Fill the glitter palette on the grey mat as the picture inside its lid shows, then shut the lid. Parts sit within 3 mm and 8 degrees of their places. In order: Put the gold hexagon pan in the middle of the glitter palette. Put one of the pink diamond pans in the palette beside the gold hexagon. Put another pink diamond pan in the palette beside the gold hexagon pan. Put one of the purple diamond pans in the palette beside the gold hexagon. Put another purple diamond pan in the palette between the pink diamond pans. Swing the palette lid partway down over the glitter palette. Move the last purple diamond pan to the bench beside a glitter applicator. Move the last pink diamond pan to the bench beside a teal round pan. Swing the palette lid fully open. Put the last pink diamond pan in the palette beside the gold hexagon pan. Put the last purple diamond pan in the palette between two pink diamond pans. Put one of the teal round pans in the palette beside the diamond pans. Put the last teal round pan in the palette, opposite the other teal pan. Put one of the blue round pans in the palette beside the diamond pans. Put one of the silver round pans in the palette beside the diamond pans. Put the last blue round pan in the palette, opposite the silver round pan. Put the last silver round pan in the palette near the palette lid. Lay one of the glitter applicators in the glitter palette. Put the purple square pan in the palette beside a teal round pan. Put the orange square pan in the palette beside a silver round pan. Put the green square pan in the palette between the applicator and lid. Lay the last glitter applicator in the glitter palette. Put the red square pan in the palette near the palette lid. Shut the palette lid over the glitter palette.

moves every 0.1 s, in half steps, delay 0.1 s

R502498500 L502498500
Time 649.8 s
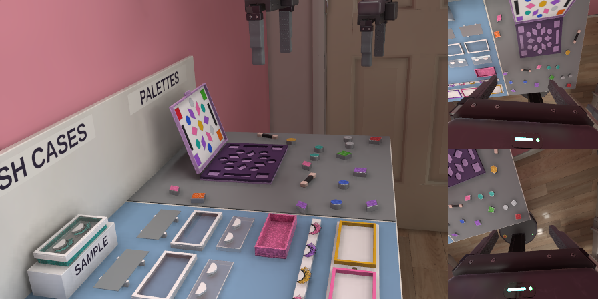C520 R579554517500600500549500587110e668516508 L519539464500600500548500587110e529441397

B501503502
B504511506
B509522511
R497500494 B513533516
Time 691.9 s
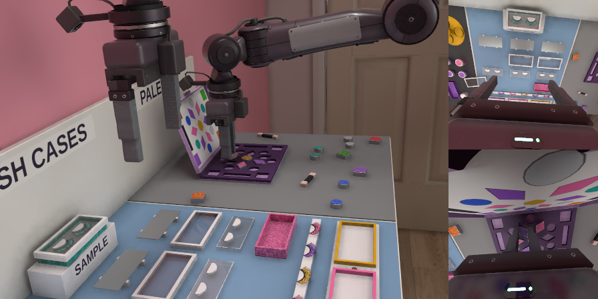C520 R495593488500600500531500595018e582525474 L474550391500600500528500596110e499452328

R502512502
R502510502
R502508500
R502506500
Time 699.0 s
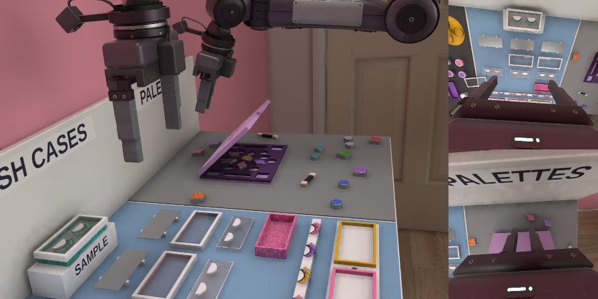C520 R483572501472596508524499597024e584525479 L474550391500600500528500596110e499452328

R521586580496470470500
R517574568496472472500
R514550545497476476500
R511526525498482482500
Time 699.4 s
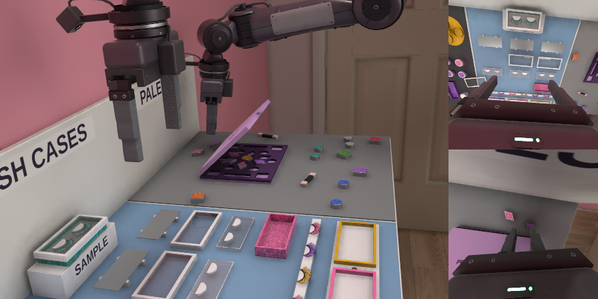C520 R486590517491600501503499600028e572518490 L474550391500600500529500596110e499452328

R507508509501490490500
hold
hold
hold
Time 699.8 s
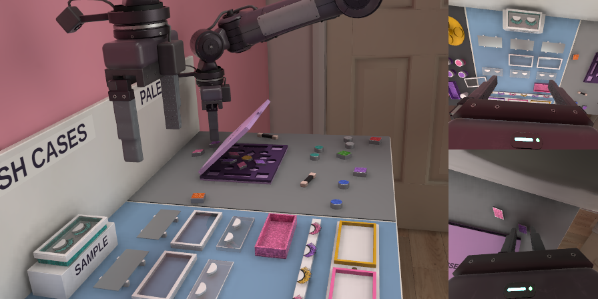C520 R487594521500600500494500600028e566513494 L474550391500600500529500596110e499452328

R504508499
R504516499
R504518499
R502514498
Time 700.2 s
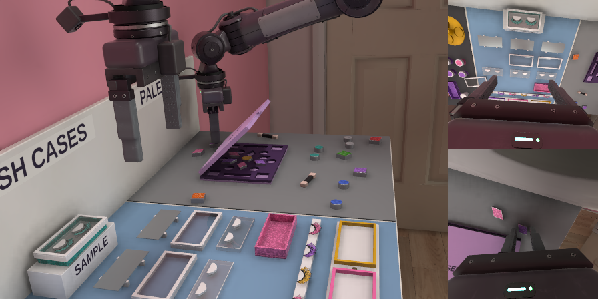C520 R487596521500600500494500600028e566513494 L474550391500600500528500596110e499452328

R504510497
R502506498
hold
hold
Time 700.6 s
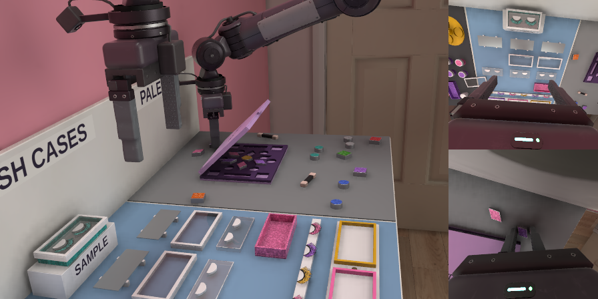C520 R487599521500600500494500600028e565513494 L474550391500600500529500596110e499452328

R502496498500498500485
hold
hold
R504498499
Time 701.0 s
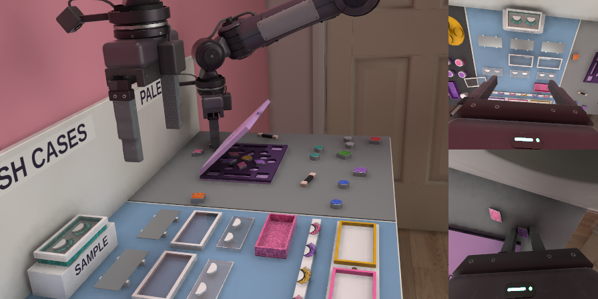C520 R487599521500600500493500600028e565512494 L474550391500600500529500596110e499452328

hold
hold
hold
R504498497500500500494
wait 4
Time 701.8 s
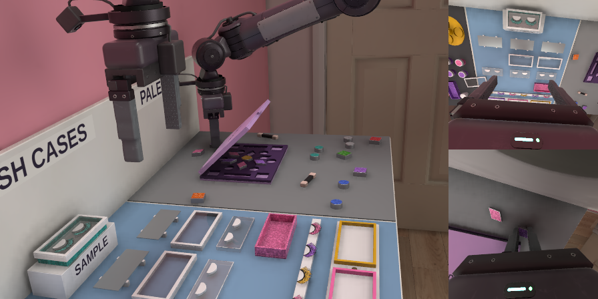C520 R487599521500600500493500600018e565513494 L474550391500600500529500596110e499452328

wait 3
R504486497
R504476499
R508468517
R519464536
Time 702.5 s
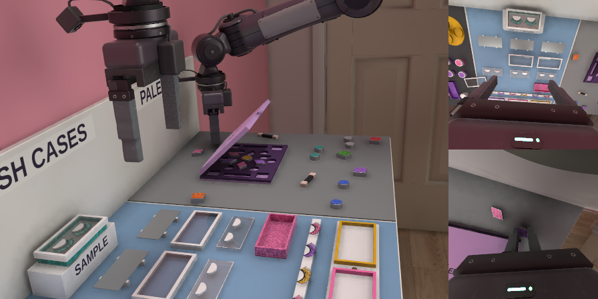C520 R488596521500600500493500600018e566513494 L474550391500600500529500596110e499452328

R544470541
R569482535498502500500
R588490527
R593494516
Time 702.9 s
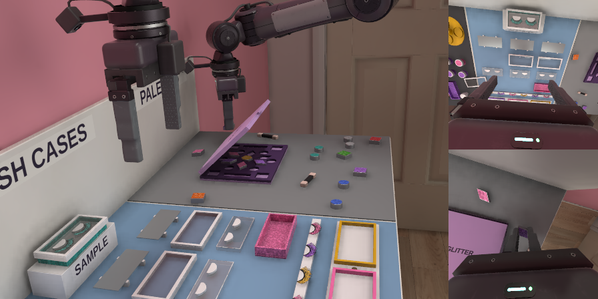C520 R498591530500600500494500600018e573516495 L474550391500600500529500596110e499452328

R593498502
R590500494
R589506484
R583512475
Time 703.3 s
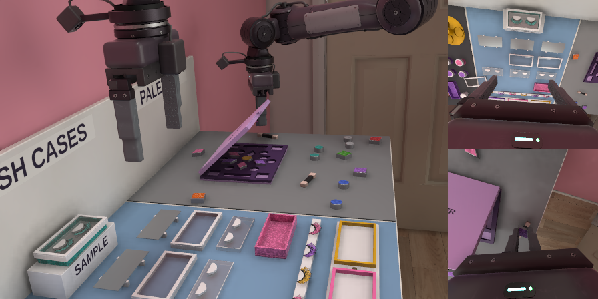C520 R518590530500600500494500600018e587523489 L475550391500600500528500596110e499452328

R568514463
R549514455
R527514460
R511512474
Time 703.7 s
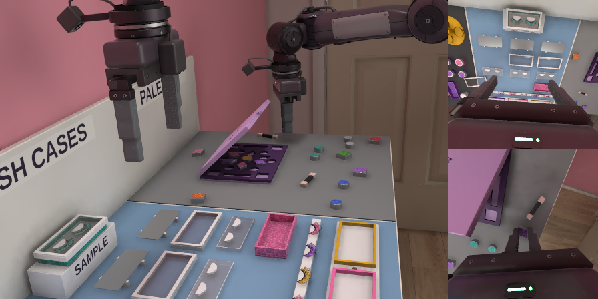C520 R532594522500600500494500600018e599527480 L475550391500600500528500596110e499452328

R502516488
R500520498
R502516500
R504510499
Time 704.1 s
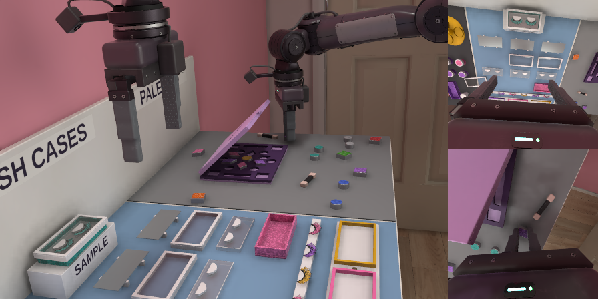C520 R532598520500600500494500600018e603526481 L474550391500600500529500596110e499452328

R502504500
hold
hold
hold
hold
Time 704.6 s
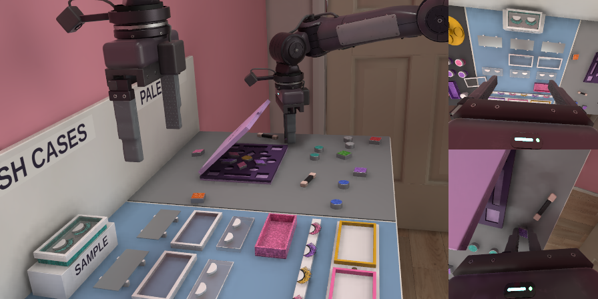C520 R532599520500600500494500600018e603526482 L474550391500600500528500596110e499452328

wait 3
R500500500502500500511
hold
R502498500
hold
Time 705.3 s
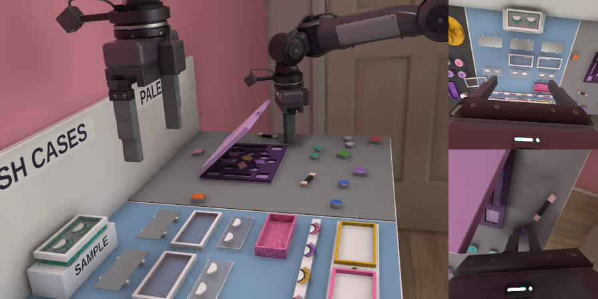C520 R532599520500600500494500600018e604526483 L474550391500600500529500596110e499452328

hold
hold
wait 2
R502480498
R500464502
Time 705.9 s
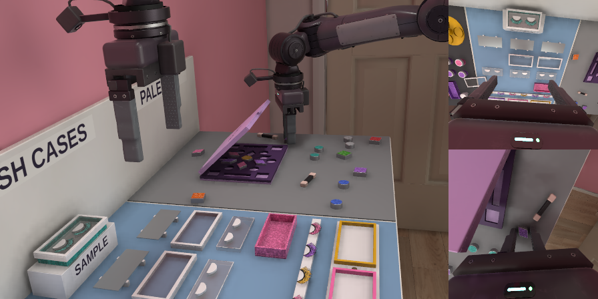C520 R532598520500600500494500600029e604526483 L474550391500600500529500596110e499452328

R495466525
R486476546
R459486558498500502500
R431492556499500504500
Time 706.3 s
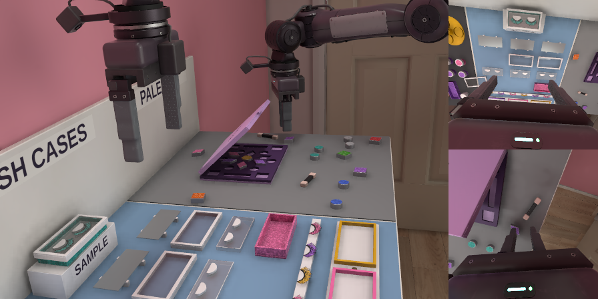C520 R529592527500600500494500600029e598526481 L474550391500600500529500596110e499452328

R412496538501500506500
R406496519501502508500
R405496497501502508500
R404494478501500508500
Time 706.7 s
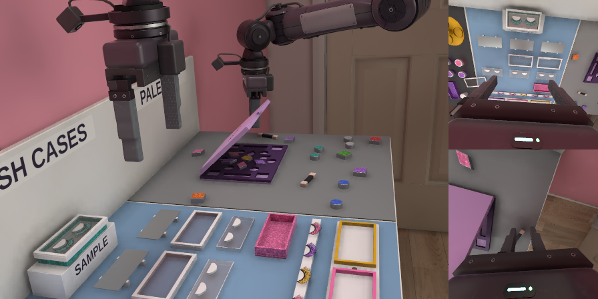C520 R509592534496600499495500600029e585521493 L474550392500600500529500596110e499452328

R410496460499500510500
R414496447499500510500
R423496434501500508500
R434494426501500508500
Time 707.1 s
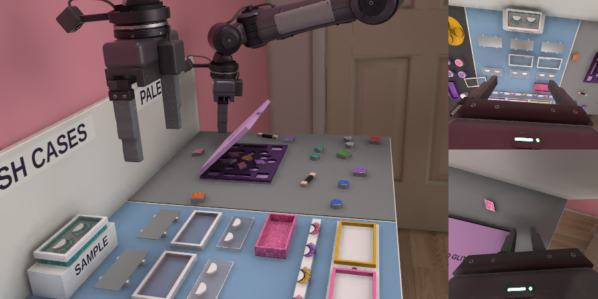C520 R489591525490599499495500600029e574517494 L474550391500600500529500596110e499452328

R448500426
R461508435501500504500
R476512455
R487508476
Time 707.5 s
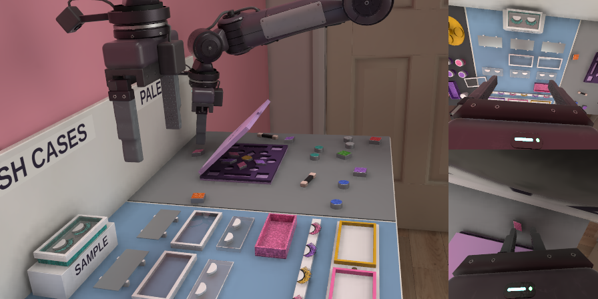C520 R478593510487599500495500600029e569517489 L474550391500600500529500596110e499452328

R496504488
hold
R504498499
hold
hold
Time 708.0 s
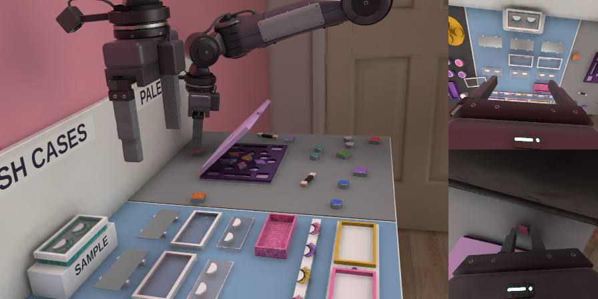C520 R477594508486599500495500600029e568516488 L474550391500600500529500596110e499452328

hold
R502506500
R502514502
R502516502
R504516499
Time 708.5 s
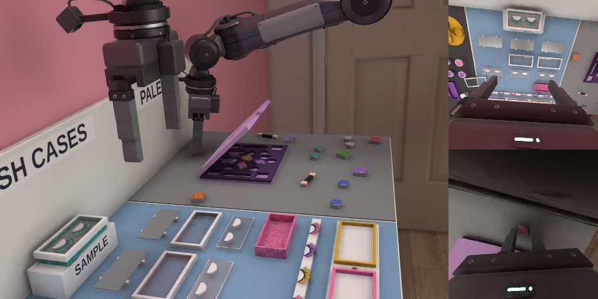C520 R477595508486599500495500600029e567516488 L474550391500600500528500596110e499452328

R504510497
R502504500
R502500500
hold
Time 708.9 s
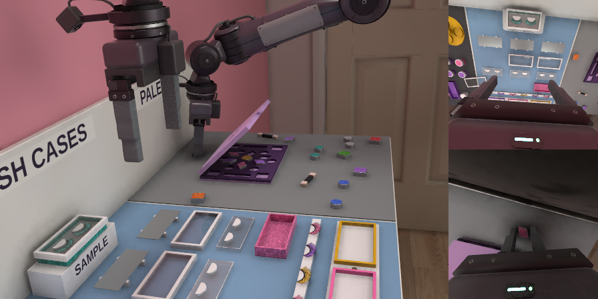C520 R477598508486599500495500600029e567516489 L474550391500600500529500596110e499452328

R502500498500500500484
hold
hold
hold
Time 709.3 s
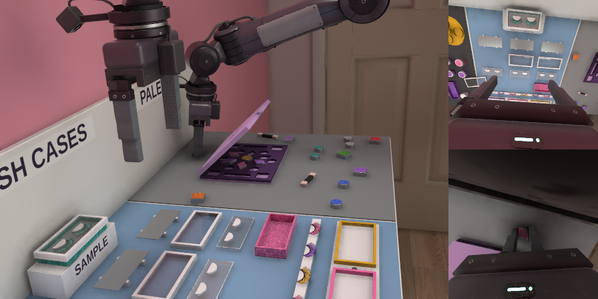C520 R477599508486599500495500600018e566516489 L474550391500600500529500596110e499452328

R504496499
hold
R504498499500500500494
hold
R502498500
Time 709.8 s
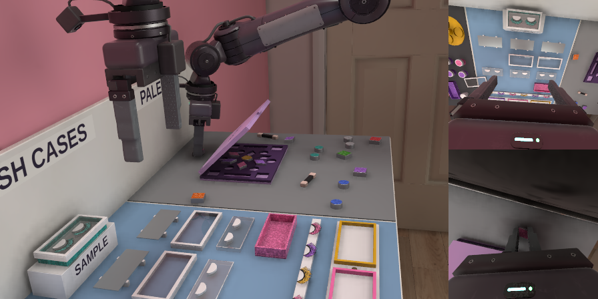C520 R477599508486599500495500600018e567516489 L474550391500600500529500596110e499452328

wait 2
R502488500
R504476503
R517472522
R530474546
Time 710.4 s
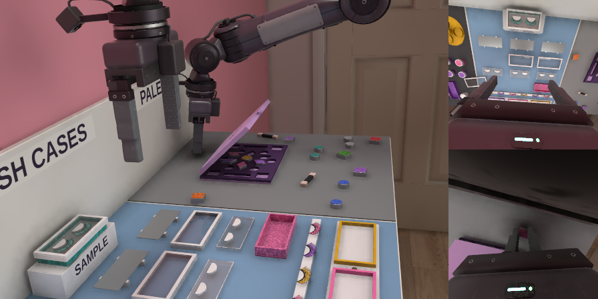C520 R477596508486599500495500600018e567516489 L474550391500600500529500596110e499452328

R549476564
R562478572
R579480564
R589482549
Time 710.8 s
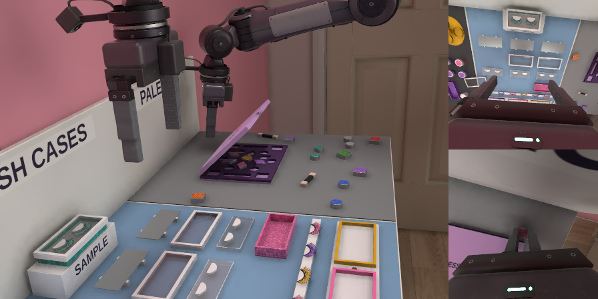C520 R486591521486599500495500600018e574518492 L474550391500600500529500596110e499452328

R596486524
R601490501
R600494475e563524461
R595498455
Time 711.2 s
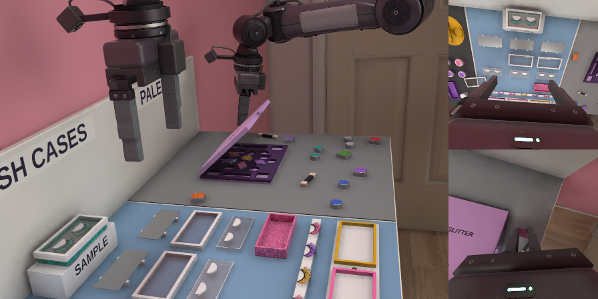C520 R507588528486599500495499600018e588523488 L475550391500600500528500596110e499452328

R585502438
R575504427
R566506417
R555508410
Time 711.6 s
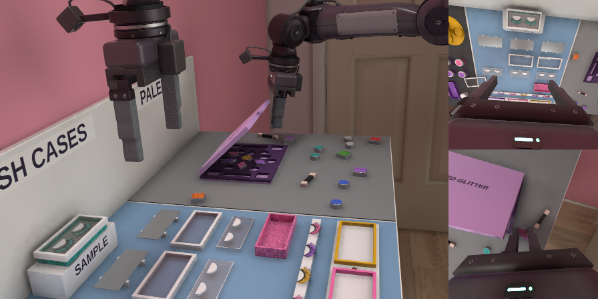C520 R526588516486599500495499600018e604527476 L474550391500600500528500596110e499452328

R540510406
R524514404
R502518411
R486520425
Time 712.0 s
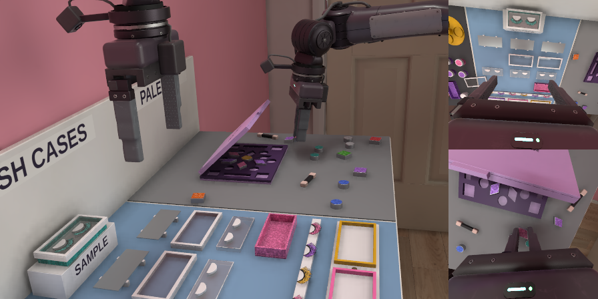C520 R535591495486599500495499600018e621525470 L475550391500600500529500596110e499452328

R482516452
R487514476
R492516489
R500520498
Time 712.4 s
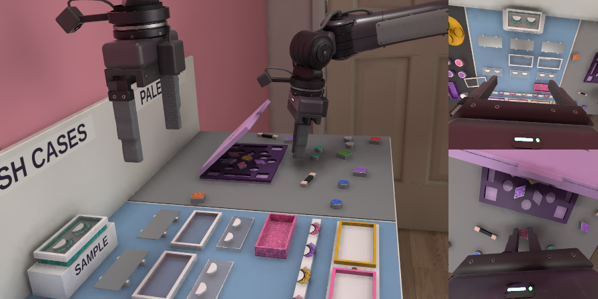C520 R531594484486599500495500600018e623524474 L474550391500600500529500596110e499452328

R502516502
R502510502
R500504500
hold
